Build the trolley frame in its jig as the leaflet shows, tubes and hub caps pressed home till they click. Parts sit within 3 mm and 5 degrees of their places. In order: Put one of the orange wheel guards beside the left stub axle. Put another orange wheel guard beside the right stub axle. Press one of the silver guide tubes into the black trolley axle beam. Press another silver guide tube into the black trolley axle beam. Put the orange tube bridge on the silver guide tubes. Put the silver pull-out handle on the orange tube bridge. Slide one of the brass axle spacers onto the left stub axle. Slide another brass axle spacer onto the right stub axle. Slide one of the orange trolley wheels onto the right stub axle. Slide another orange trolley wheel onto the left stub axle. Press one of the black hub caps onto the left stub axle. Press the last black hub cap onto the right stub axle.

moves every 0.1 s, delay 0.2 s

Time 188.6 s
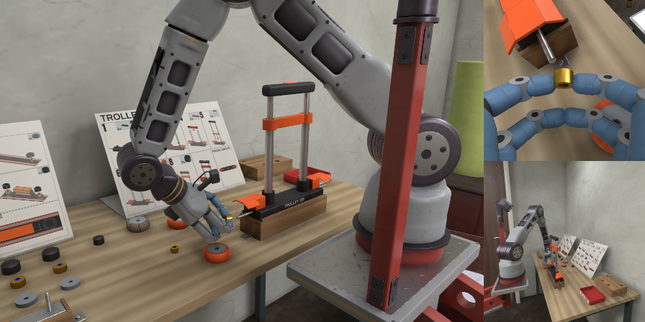C516 R493593442559569542534525409012t518486631i518514631m482505630r482494630e501467417

R502504497490481492500
R502502499492485493500
R505501503495491495500
R507500505498496498500
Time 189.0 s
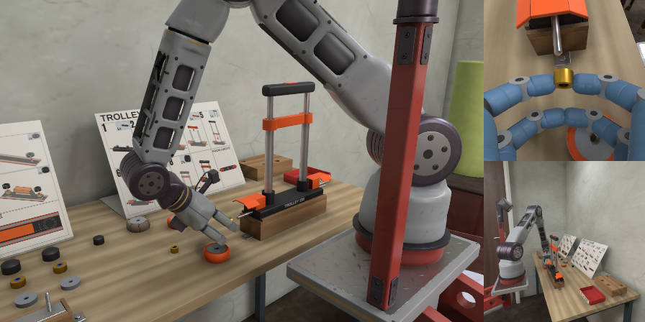C516 R494595441554569548562505422012t518486631i518514631m482505630r482494630e501467413

R505500504
hold
R500500500500500500500
hold
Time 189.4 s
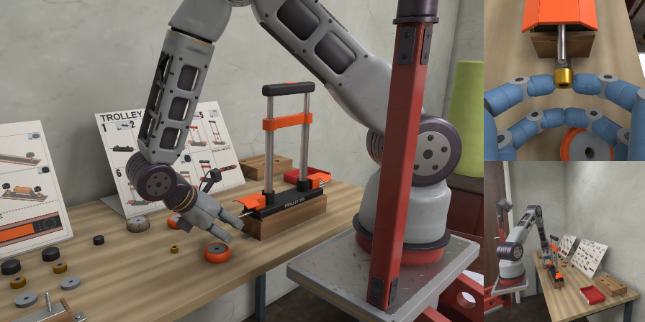C516 R496595442554569549567500426012t518486631i518514631m482505630r482494630e502467413

R500500501
R504499505
R508499508501499500500
R510500510
R511500510
R514500512
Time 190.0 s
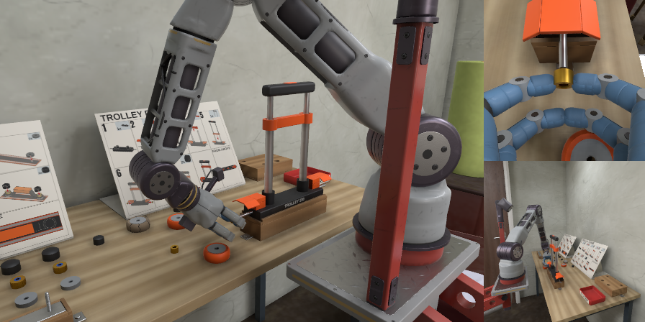C516 R497595444553569550567501426012t518486631i518514631m482505630r482494630e502466414

R515500513
R515500513
R512500510
R506500506
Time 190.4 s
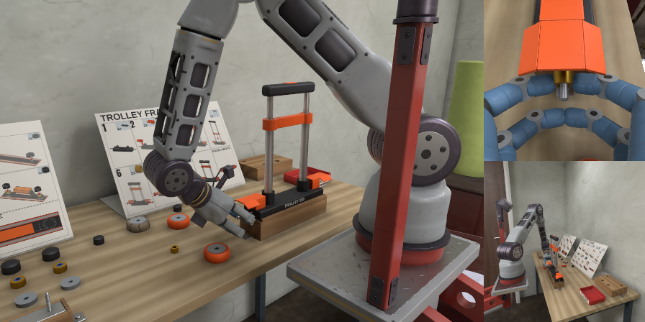C516 R503595449553568550568501427012t518486631i518514631m482505630r482494630e504464418

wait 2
Rt500505497i500491495m500493496r500507496
Rt500502499i500496498m500497498r500503498
Rt500499500i500499500m500499500r500501500
Ri500501500m500501500r500499500
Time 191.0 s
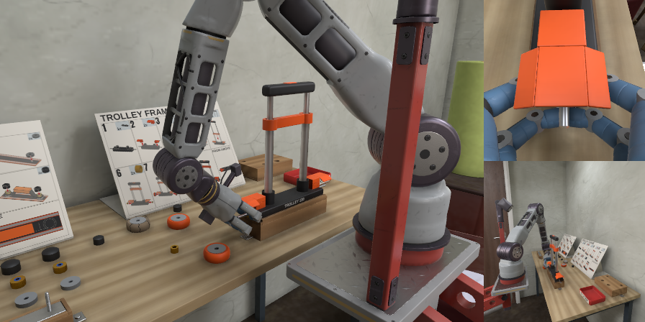C516 R506595452553568550568501427012t518486631i518514631m482505630r482494630e505464420

Rt500499500
Ri500501500m500501500r500499500
Rt500498500i500502500m500502500r500498500
Rt500494499i500505499m500506499r500494499
Rt500492499i500509499m500513500r500487500
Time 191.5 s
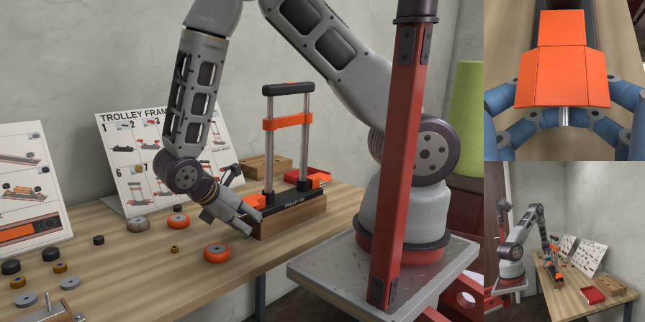C516 R506595452553568550568501427016t518484631i518516631m482507631r482492631e505464419

Rt500493500m500514500r500486500
Rt500497500i500505500
Rt500501500i500501500r500495500
Rt500501500i500499500
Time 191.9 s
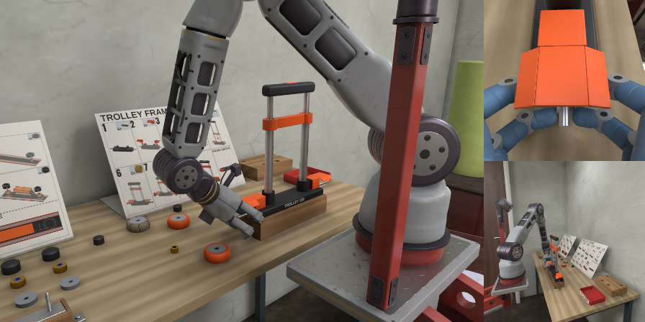C516 R506595452553568550568501427031t518477631i518523630m482517631r482482631e505464419

Ri500498500
hold
hold
R493500494
R485500487
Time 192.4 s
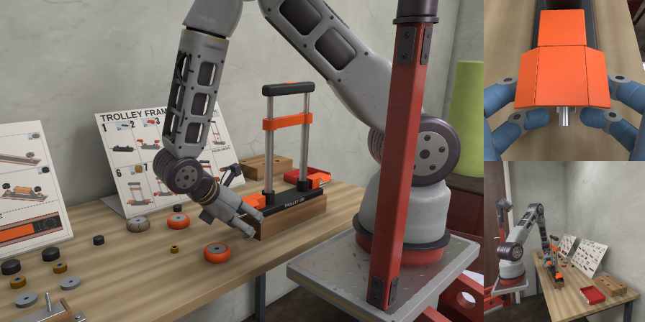C516 R506595452553568550568501427031t518477631i518523630m482523631r482477631e505464419

R480500482
R479499482
R483498486500502502500
R489496492500505506500
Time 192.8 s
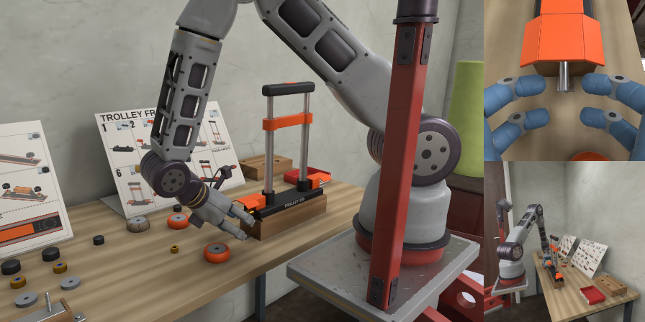C516 R500595447553568550568501427030t518477631i518523630m482523631r482477631e503465416

R493492496499509511500
R493488498499513515500
R493487500498516519500
R492488500498519520500t500499500i500501500m500501500r500499500
